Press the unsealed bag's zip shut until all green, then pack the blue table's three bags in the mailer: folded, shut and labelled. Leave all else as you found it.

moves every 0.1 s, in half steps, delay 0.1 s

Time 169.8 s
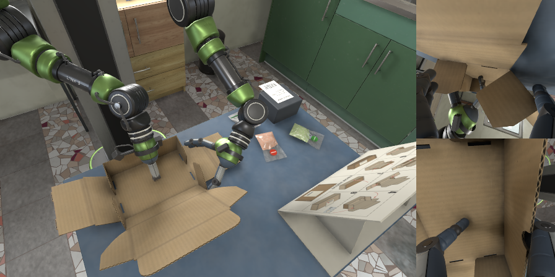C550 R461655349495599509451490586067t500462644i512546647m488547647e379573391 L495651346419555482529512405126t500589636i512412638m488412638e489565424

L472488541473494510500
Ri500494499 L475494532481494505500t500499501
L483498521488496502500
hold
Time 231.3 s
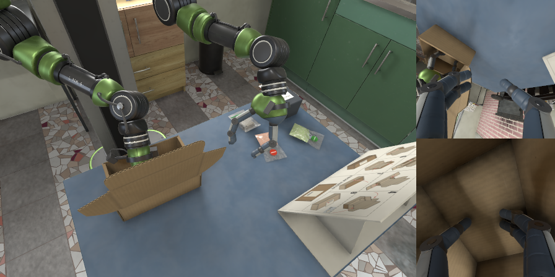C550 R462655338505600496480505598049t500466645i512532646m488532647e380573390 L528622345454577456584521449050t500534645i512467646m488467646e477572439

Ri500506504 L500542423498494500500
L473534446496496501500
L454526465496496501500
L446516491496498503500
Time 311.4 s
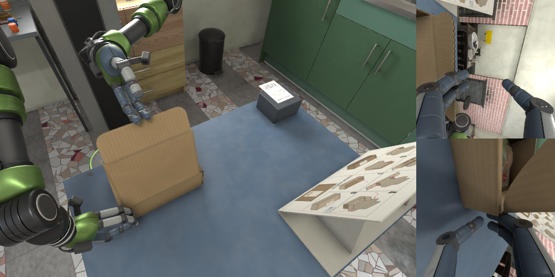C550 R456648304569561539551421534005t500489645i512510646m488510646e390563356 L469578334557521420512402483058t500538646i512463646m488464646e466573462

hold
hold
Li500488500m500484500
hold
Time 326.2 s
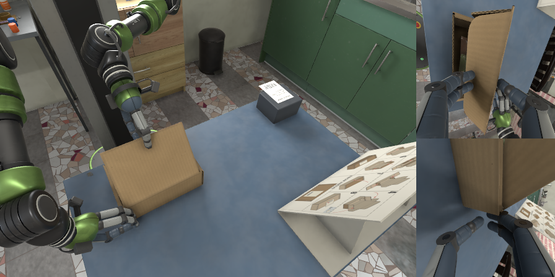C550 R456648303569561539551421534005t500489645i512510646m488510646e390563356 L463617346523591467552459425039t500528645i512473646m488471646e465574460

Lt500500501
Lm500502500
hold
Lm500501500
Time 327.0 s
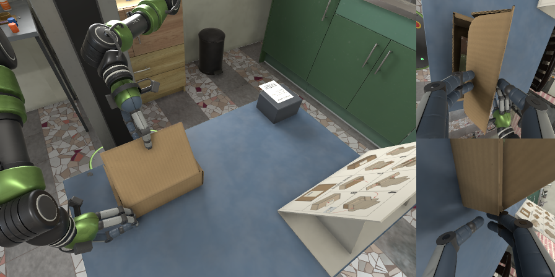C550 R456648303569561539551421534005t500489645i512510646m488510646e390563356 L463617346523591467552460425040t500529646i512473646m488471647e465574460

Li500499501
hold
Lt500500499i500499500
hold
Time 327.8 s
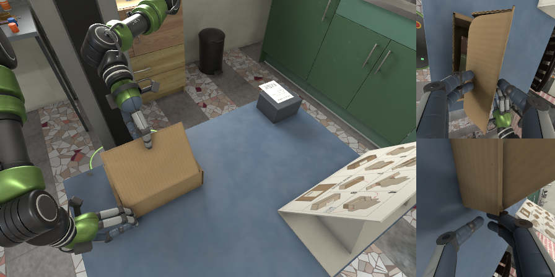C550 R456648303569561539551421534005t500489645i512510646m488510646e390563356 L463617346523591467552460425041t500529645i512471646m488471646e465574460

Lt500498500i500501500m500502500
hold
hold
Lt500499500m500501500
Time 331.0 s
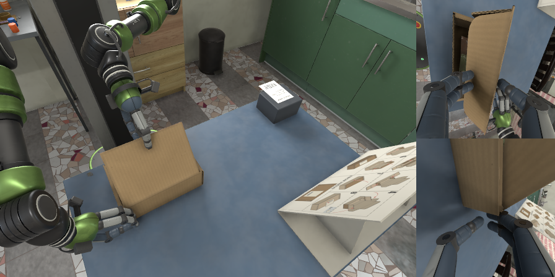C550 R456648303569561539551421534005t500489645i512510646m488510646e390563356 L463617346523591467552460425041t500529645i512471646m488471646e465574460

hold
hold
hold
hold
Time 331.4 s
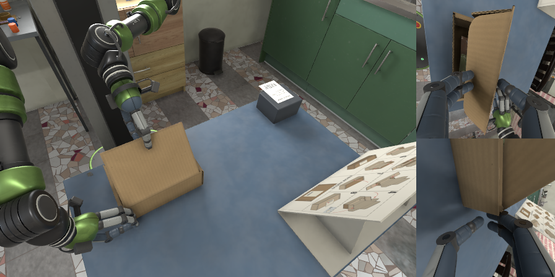C550 R456648303569561539551421534005t500489645i512510646m488510646e390563356 L463617346523591467552460425041t500529645i512471646m488471646e465574460

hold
L492520513484498490500
L486540525470498478500
L479556534459498472500
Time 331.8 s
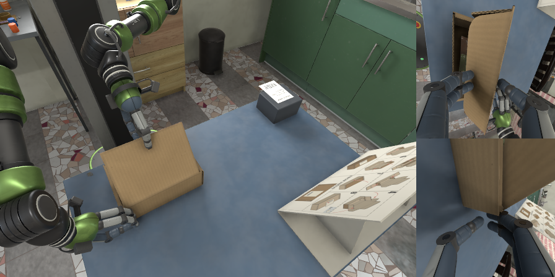C550 R456648303569561539551421534005t500489645i512510646m488510646e390563356 L463617346524591466552458426041t500529645i512471646m488471646e465573461

L479560534456500469500
L480560530459500470500
L482558525466502475500
L483542521487502492500
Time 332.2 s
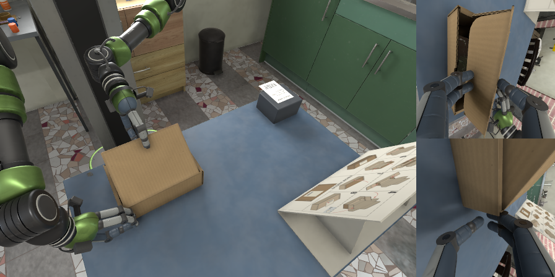C550 R456648304569561539551421534005t500489645i512510646m488510646e390563356 L460626351539575447544434439041t500529645i512471646m488471646e469573465

L483524519512502510500
L484512517532500523500
L486512516541500528500i500501500
L488522516541500530500t500498500i500499500m500499500
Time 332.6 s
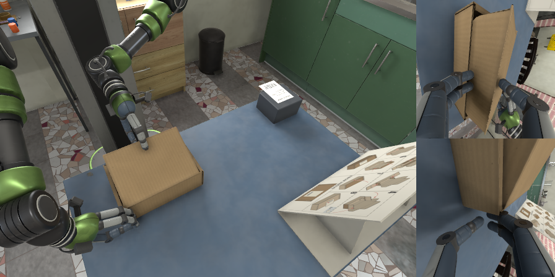C550 R456648303569561539551421534005t500489645i512510646m488510646e390563356 L457632354538576447544435439044t500532646i512471646m488472647e469573465

L490528514539500528500t500498500m500499500
L492534511532500523500t500497500i500499500
L493536509525500518500
L495534507
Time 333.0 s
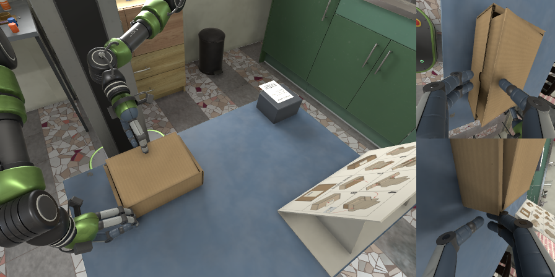C550 R456648303569561539551421534005t500489645i512510646m488510646e390563356 L455637357525591466553458426044t500532646i512471646m488471647e468573465

L497528505507500505500t500497499
Lt500497499
hold
hold
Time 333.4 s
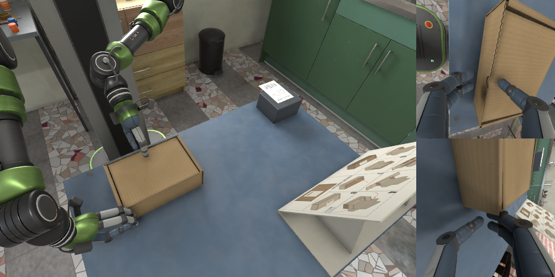C550 R456648303569561539551421534005t500489645i512510646m488510646e390563356 L455641357521594472555465424043t500531645i512471646m488471647e467573463

L500506502
Lt500496500
hold
Lt500496500
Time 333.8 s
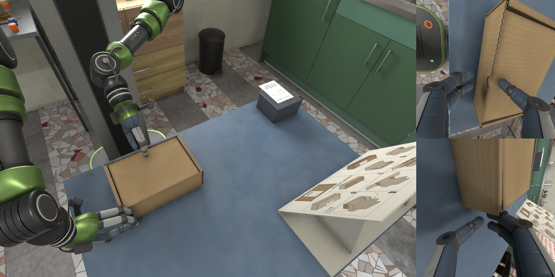C550 R456648303569561539551421534005t500489645i512510646m488510646e390563356 L455641357521593471554465424043t500531645i512471646m488471647e467573463

hold
hold
hold
Lt500495500
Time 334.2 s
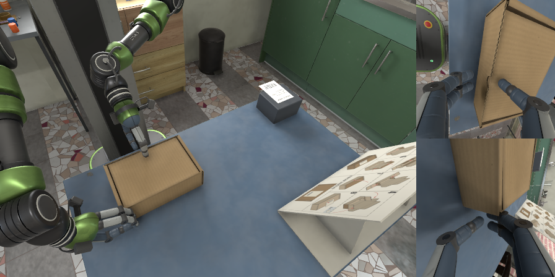C550 R456648303569561539551421534005t500489645i512510646m488510646e390563356 L455641357521593471554464424043t500531645i512471646m488471647e467573463

hold
hold
hold
hold
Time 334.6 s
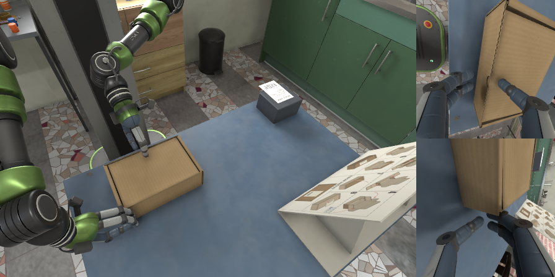C550 R456648303569561539551421534005t500489645i512510646m488510646e390563356 L455641357521593471554464424043t500531645i512471646m488471647e467573463

hold
hold
Lt500495500
hold
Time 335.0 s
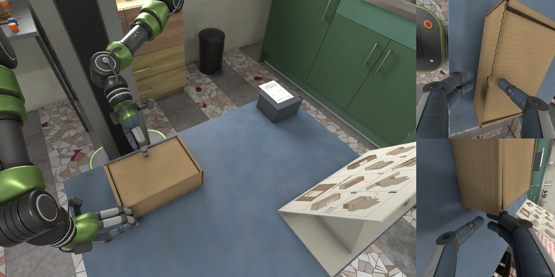C550 R456648303569561539551421534005t500489645i512510646m488510646e390563356 L455641357521593471554464424043t500531645i512471646m488471647e467573463

hold
hold
hold
hold
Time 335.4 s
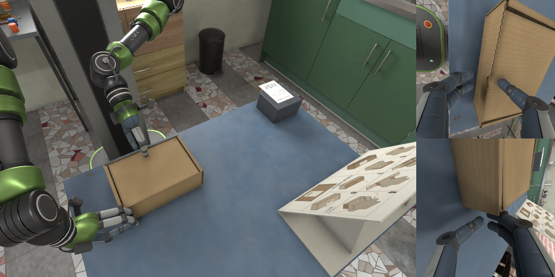C550 R456648303569561539551421534005t500489645i512510646m488510646e390563356 L455641357521593471554464424043t500530646i512471646m488471647e467573463

hold
hold
hold
hold
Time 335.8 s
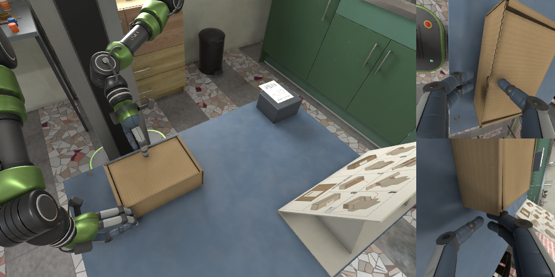C550 R456648303569561539551421534005t500489645i512510646m488510646e390563356 L455641357521593471554464424043t500530646i512471646m488471647e467573463

hold
hold
hold
Lt500494499
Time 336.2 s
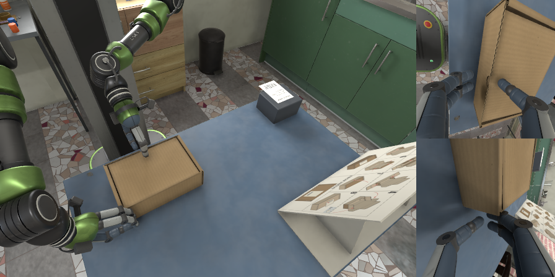C550 R456648303569561539551421534005t500489645i512510646m488510646e390563356 L455641357521593471554464424043t500530646i512471646m488471647e467573463

hold
hold
hold
R488492488 L495478509
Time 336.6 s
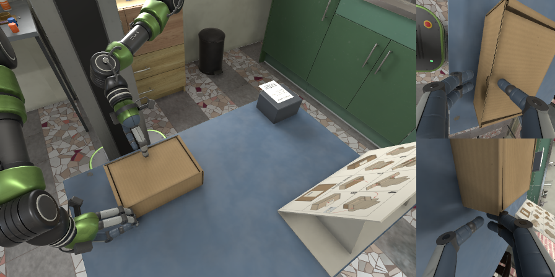C550 R456648303569561539551421534005t500489645i512510646m488510646e390563356 L455641357521593471554464424042t500530646i512471646m488471647e467573463

R476482478t500495500i500505500m500505500 L495448517503498504500t500493499i500504500m500504500
R465460481t500487500i500513500m500513500 L507424521501486506500t500495500i500510500m500510500
R462440500i500512500 L528422526498468511500t500496500m500505500
R464420526 L566434530493438519500t500496501i500505500m500505500
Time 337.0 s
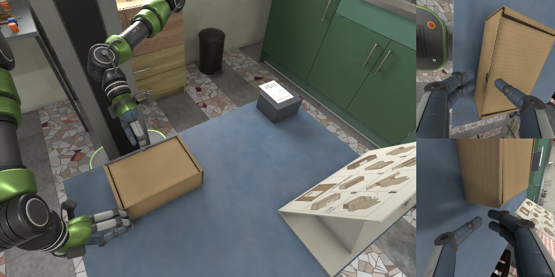C550 R453646300569561539551421534014t500484645i512515646m488514646e388563356 L454635359520594472556466425033t500524645i512474646m488474647e468573465

R469410546497500505500 L597448537490412528500t500498500
R480420554492500513500 L620456539489396532500t500487496i500509497m500511497
R493440556483500523500 L628462542489390534500t500496498i500503499m500503499
R509464555477502534500 L630468550489394530500t500488495i500510497m500509497
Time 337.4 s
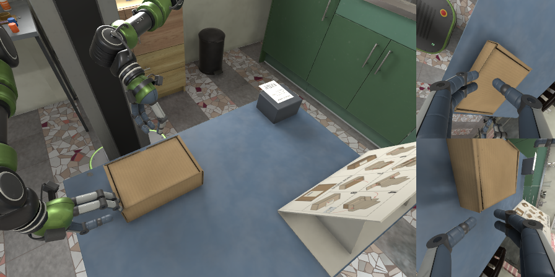C550 R448633306567564538553423535030t500476645i512523646m488523646e382569368 L468625364517596476586474457021t500519645i512481646m488481646e467573468

R519482554473504543500 L630474562488398526500t500506503i500497502m500497502
R525492553469504548500 L626482579487404518500m500497502
R526494550469504546500 L626488591488410514500t500508503
R521496541474502537500 L624494603487416508500
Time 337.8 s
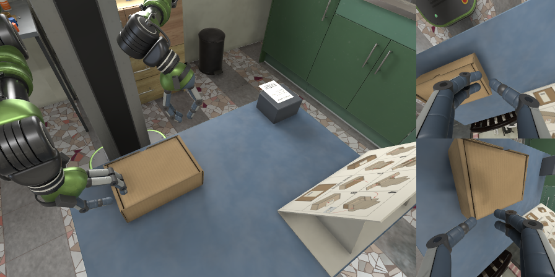C550 R449629314551582526569443544030t500476645i512523646m488523646e382571377 L489621374514597479598489515017t500517645i512484646m488483646e462572470

R513496528482502525500 L623498610489422506500
R507498515 L622502614488424504500
L622504614490424504500
L622504614490422504500
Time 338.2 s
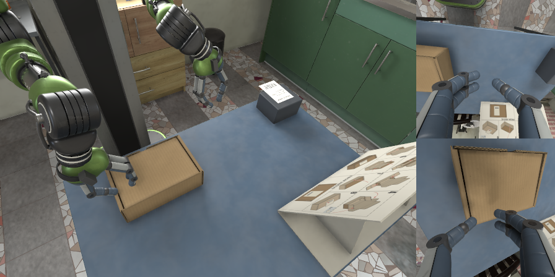C550 R452628319536592514578462549030t500476645i512523646m488523646e384572380 L510620391518596479581497558022t500520645i512482647m488482647e455571473

R498500500500500500500 L620502614488422504500
L614504613485426505500
L605504611479428505500
L590506607471434509500
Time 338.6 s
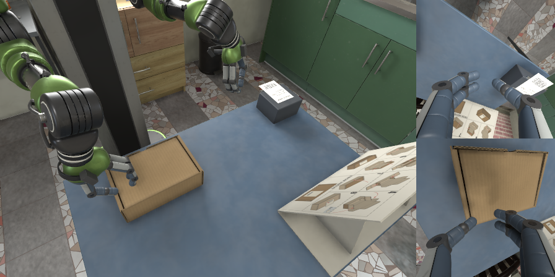C550 R452628319535593514579463549030t500476645i512523646m488523646e384572380 L530620410523595481548506587022t500520645i512481647m488482647e449572467

L575508603463436512500
L559510600454442514500
L544512598445444513500
L535512594439448514500
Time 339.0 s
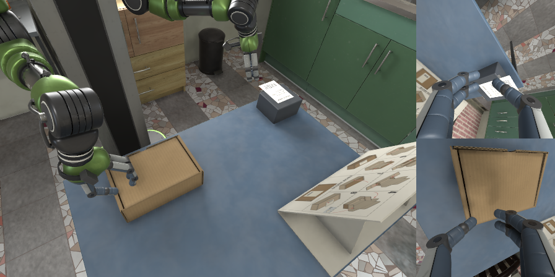C550 R452628320535593514579463549030t500476645i512523646m488523646e384572380 L544622427525592471512527596022t500520645i512481647m488482647e448572459

L531512592437448512500
L529512593435450513500
L527512589439450512500
L521510569451462510500
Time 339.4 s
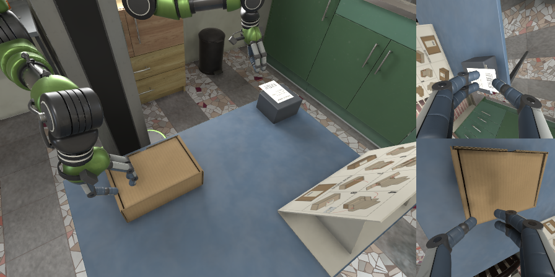C550 R452628320535593514579463549030t500476645i512523646m488523646e384572380 L550624442531579447482559579022t500520645i512481647m488482647e450573452

L514506546469474507500
L506502523485486505500
hold
L499498504498498500500
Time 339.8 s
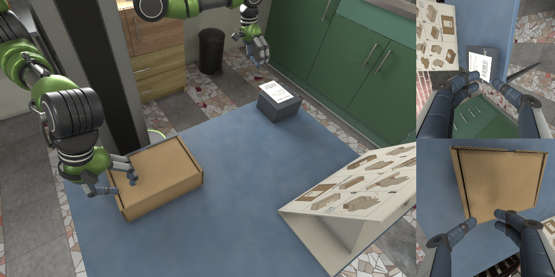C550 R452628320535593514579463549030t500476645i512523646m488523646e384572380 L553625451538567436466574558022t500520645i512481647m488482647e455574451

hold
hold
hold
hold
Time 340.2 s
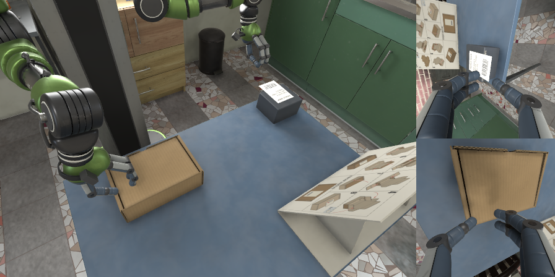C550 R452628320535593514579463549030t500476645i512523646m488523646e384572380 L553625451538567436465574557022t500520645i512481647m488482647e456574451

hold
R496500503 L496500499
hold
hold
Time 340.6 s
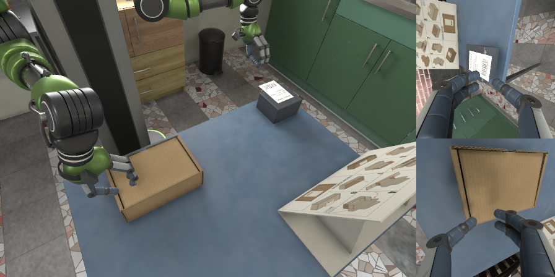C550 R452628320535593514579463549030t500476645i512523646m488523646e384572380 L553625451538567436465574557022t500520645i512481647m488482647e456574451

hold
R498498500
L498498502
hold
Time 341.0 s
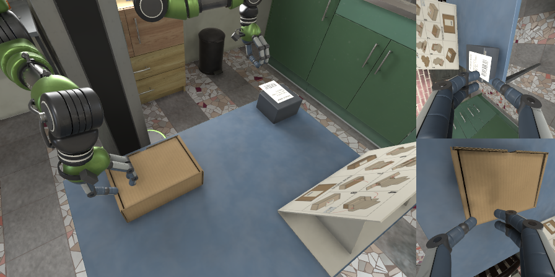C550 R452628320535593514579463549030t500476645i512523646m488523646e384572381 L553625451538567436465574557022t500520645i512481647m488482647e455574451

hold
hold
hold
hold
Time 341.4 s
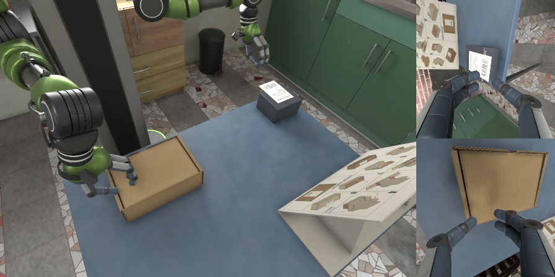C550 R452628320535593514579463549030t500476645i512523646m488523646e384572381 L553625451538567436465574557022t500520645i512481647m488482647e456574451

hold
hold
hold
hold
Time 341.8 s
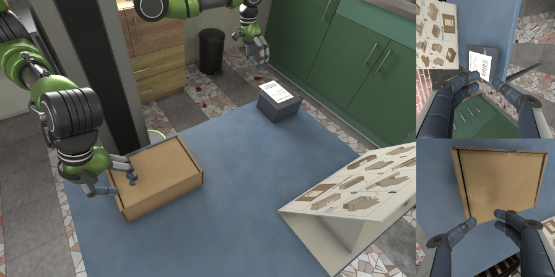C550 R452628320535593514579463549030t500476645i512523646m488523646e384572380 L553625451538567436465574557022t500520645i512481647m488482647e456574451

hold
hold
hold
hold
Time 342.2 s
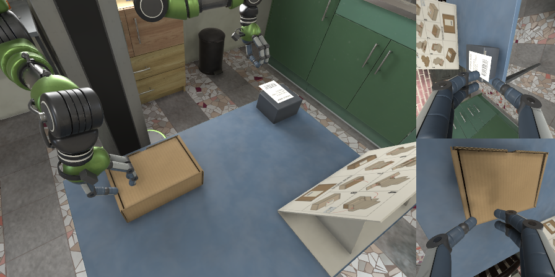C550 R452628320535593514579463549030t500476645i512523646m488523646e384572380 L553625451538567436465574557022t500520645i512481647m488482647e456574451

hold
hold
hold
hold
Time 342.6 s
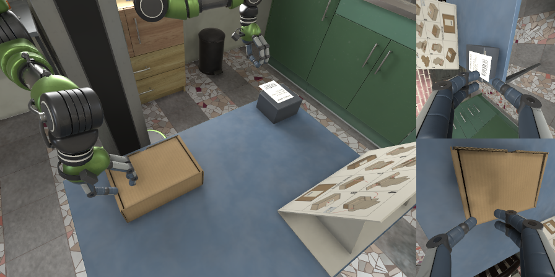C550 R452628320535593514579463549030t500476645i512523646m488523646e384572381 L553625451538567436465574557022t500520645i512481647m488482647e456574451

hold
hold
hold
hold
